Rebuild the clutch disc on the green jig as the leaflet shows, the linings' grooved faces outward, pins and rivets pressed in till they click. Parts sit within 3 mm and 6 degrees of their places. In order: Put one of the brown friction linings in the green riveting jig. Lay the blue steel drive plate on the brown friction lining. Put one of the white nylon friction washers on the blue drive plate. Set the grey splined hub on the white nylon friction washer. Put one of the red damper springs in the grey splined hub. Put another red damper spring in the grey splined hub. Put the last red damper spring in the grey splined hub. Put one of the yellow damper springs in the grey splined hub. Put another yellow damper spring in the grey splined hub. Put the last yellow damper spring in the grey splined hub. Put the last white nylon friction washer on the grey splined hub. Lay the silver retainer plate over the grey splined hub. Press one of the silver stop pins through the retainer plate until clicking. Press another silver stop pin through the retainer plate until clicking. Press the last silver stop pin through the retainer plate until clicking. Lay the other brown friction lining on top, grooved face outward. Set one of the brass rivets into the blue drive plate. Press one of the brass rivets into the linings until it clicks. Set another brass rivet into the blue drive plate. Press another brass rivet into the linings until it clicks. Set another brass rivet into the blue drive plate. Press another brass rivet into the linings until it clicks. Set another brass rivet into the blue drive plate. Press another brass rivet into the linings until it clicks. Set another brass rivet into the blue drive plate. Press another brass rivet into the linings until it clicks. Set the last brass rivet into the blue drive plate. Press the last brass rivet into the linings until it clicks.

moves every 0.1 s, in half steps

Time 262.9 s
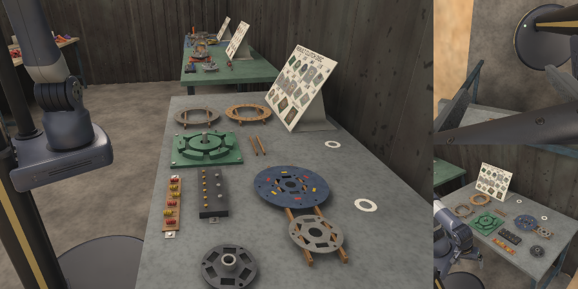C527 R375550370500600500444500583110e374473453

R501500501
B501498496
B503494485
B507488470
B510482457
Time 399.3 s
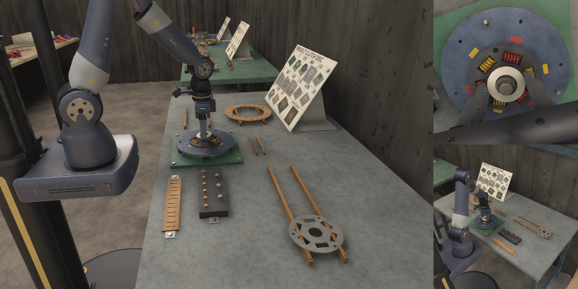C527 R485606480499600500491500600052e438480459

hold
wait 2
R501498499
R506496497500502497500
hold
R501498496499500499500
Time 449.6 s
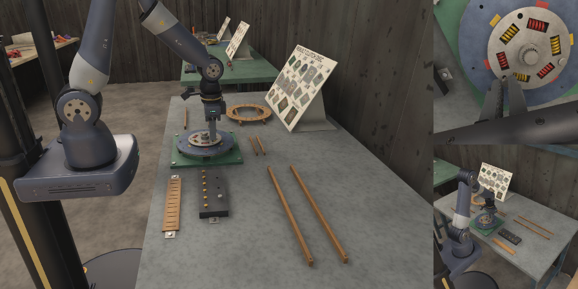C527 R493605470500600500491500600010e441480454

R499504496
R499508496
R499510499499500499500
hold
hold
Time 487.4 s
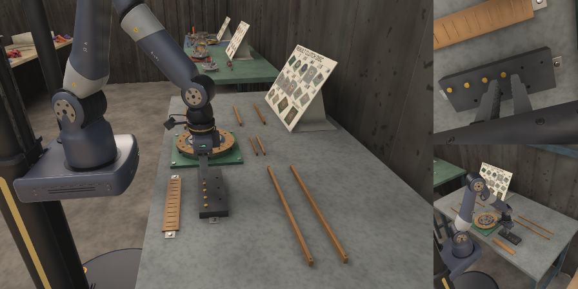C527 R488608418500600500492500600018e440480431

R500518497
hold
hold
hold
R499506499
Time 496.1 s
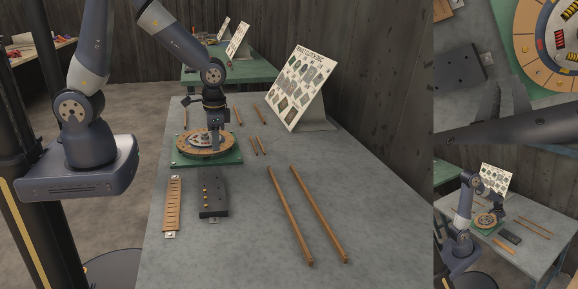C527 R496603448500600501492499600018e441479445

R479500397
R481498398
R481498398
R481502398
R482514405
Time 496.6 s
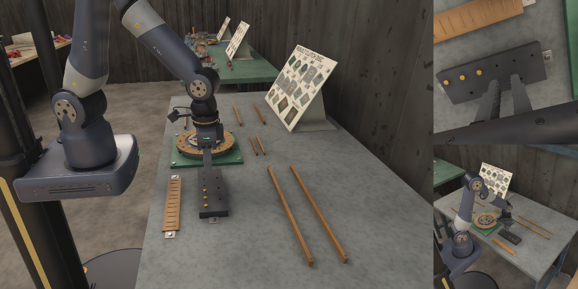C527 R490604418500600501493499600018e438479433

R485526419
R492532452
R497532480
R499522496
hold
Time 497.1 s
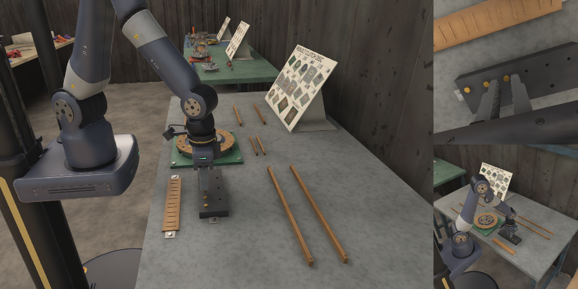C527 R489611409500600500492500600018e443482426

R500500500
hold
hold
hold
R499500501
R500500503
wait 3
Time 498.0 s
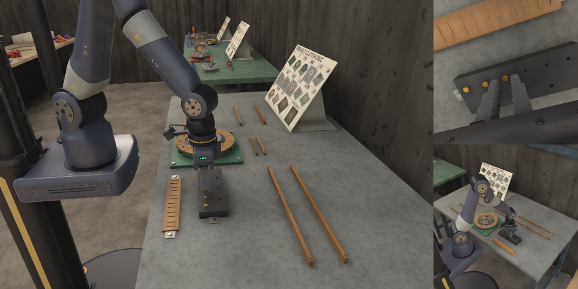C527 R489611409500600500492500600018e443482427

R499506499
R499512499
R497516500
R499514501
R500508500
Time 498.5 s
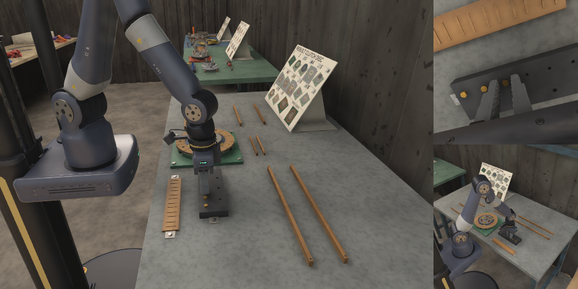C527 R489614409500600500492500600018e445483426

hold
hold
R497498500500500500482
hold
R500500500
R500500500
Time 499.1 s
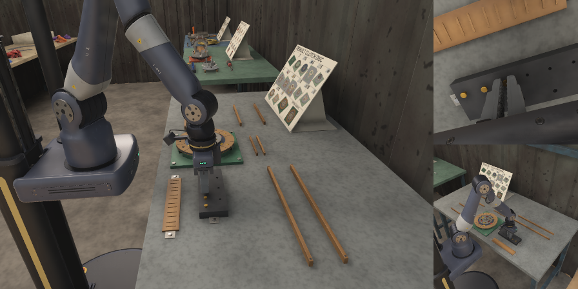C527 R488614409500600500492500600008e446484426

hold
hold
R499484499
R499464501
R499440510
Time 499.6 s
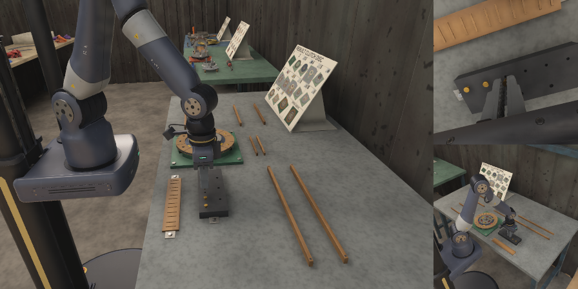C527 R489609410500600500493500600007e443482427

R498426524
R495444555
R495474586
R495492600
R495498606
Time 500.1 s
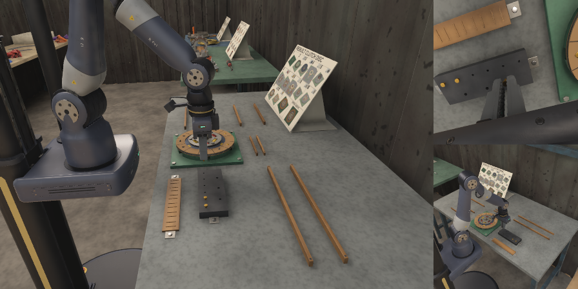C527 R488599429500600499492501600007e432476437

R494500607
R495502606
R495500603
R495500606
R497500605
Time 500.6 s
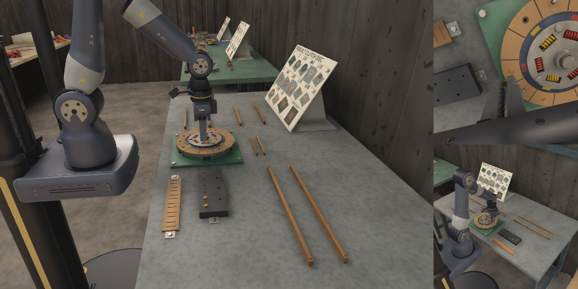C527 R486599456500600499492501600007e431476447

R495500606
R494500605
R495500603
R495500606
R497504605
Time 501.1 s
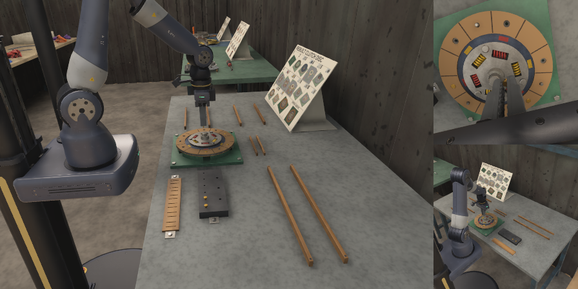C527 R485599488500600499492501600007e433478458

R497516593
R497530576
R498538547
R500536517
R501522501
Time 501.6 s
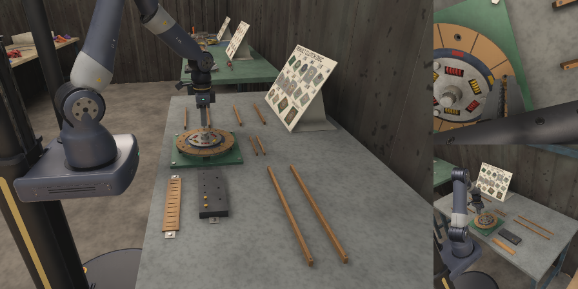C527 R484607502500600500492500600007e439483469

R500506497
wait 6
R500500497
hold
hold
hold
hold
R499500499
R499504499
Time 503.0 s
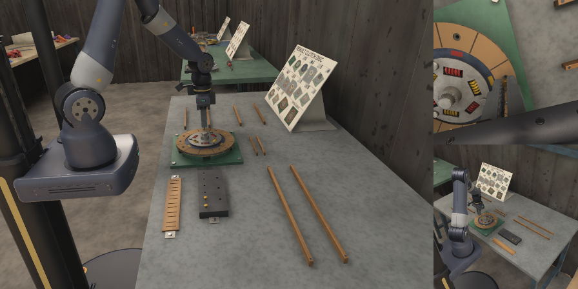C527 R485607502500600500492500600007e440483469

R499508499
R499510499
R499508499
R499508499
R499510499
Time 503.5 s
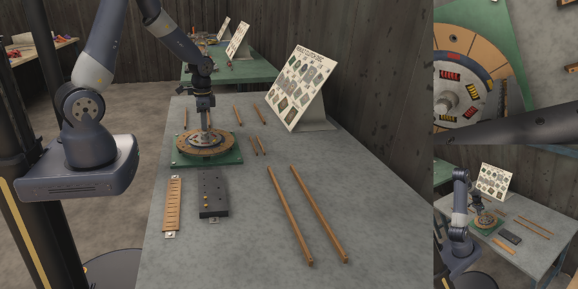C527 R484610502500600500492500600007e441484471

hold
hold
hold
R500500497500500500510
R500500497500500500506
hold
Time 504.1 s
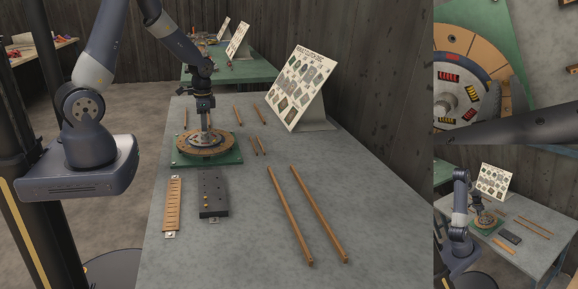C527 R484611501500600500492500600016e442485471

R499498499
R499496499
R499490499
R499490499
R499494499
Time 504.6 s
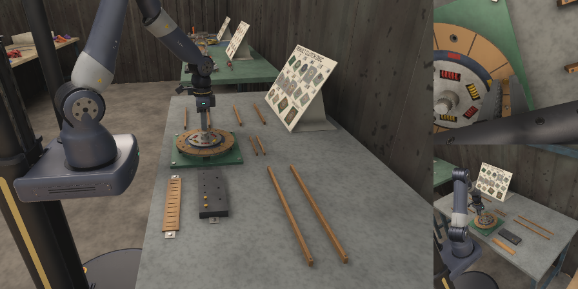C527 R484610502500600500492500600013e441484470

hold
R499498499500500500487
hold
hold
hold
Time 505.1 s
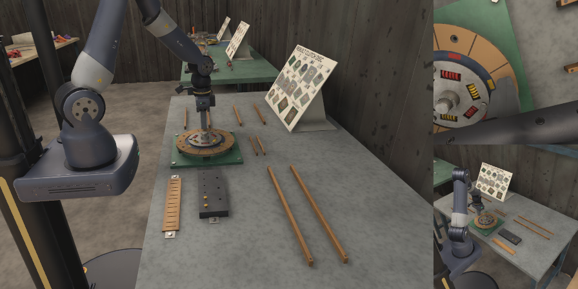C527 R484610502500600500492500600000e441484470

R500502497
R500508497
R500512497
R499514499
R499514499
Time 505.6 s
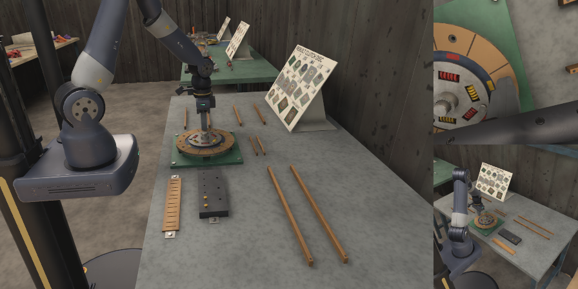C527 R484611501500600500492500600000e442485471

R499514499
hold
hold
R499510499
R499498499
R499480496
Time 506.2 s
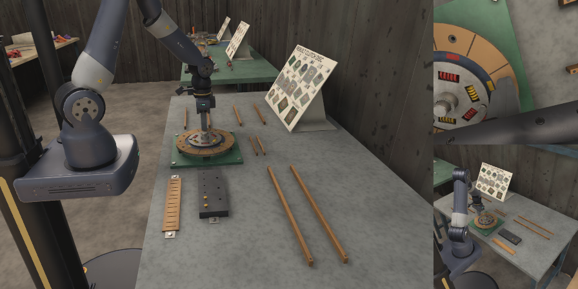C527 R484610501500600500492500600000e442485471

R500454483
R502442465
R502460434
R502486408500500500518
R503498398
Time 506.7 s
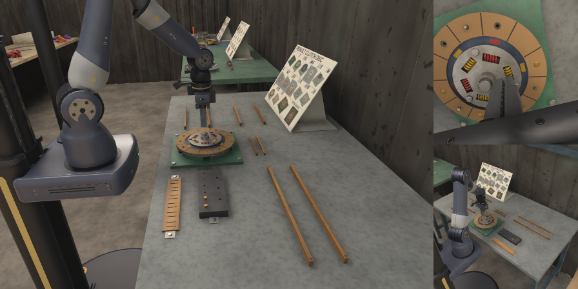C527 R485601485500600500492500600007e435479461

R503500398
R503500398
R503500398
R503500398
R505500397
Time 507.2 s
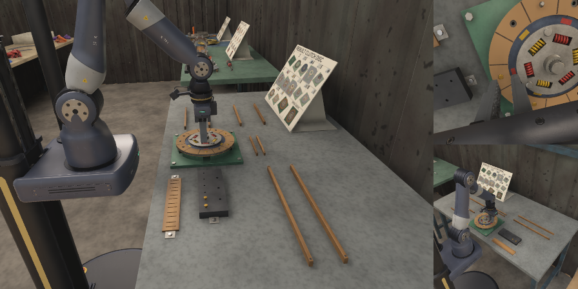C527 R486601458500600501492499600018e434477449

R505500397
R505500397
R505500400
R505498397
R506498395
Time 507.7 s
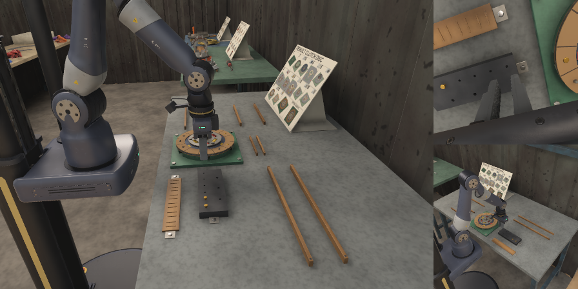C527 R488601430500600501492499600018e434477439

R506500398
R505500397
R503504401
R505520414
R503538432
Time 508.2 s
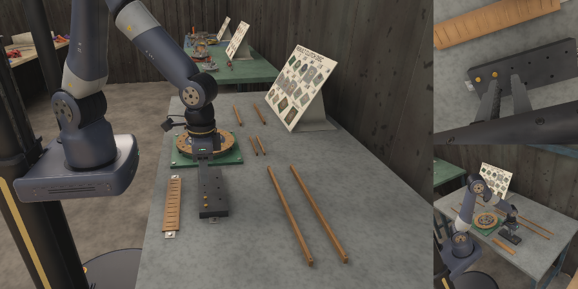C527 R489604404500600501492499600018e438479427

R503542460
R503536486
R501520499
hold
hold
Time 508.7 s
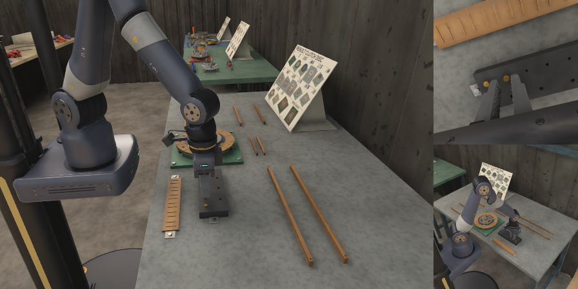C527 R489611401500600500492500600018e444483423

hold
hold
hold
R499500501
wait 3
R497506500
R497512500
R500514500
